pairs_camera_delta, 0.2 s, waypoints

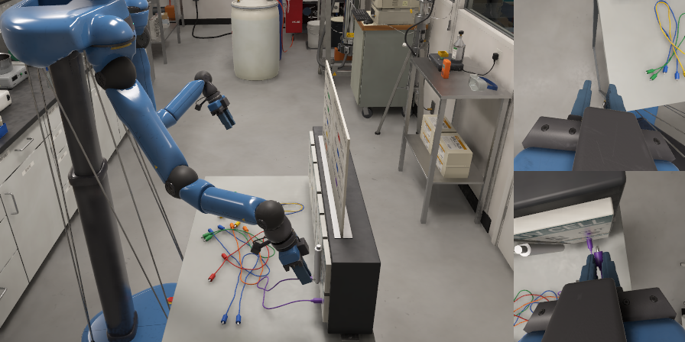R 132 287 1347, 44 79 43, -4 49 -87, 14. L -117 -202 2151, 49 83 27, -34 47 -82, 28. Base. Camera 1094, -3 -87 -49

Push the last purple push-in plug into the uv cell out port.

R: position x=+6 y=+1 z=+2 rotation rx=-0.2 ry=+0.3 rz=+0.0 grip=-14 | L: position x=-1 y=+0 z=+0 | base forward=+0 left=+0 turn_left=+0.0
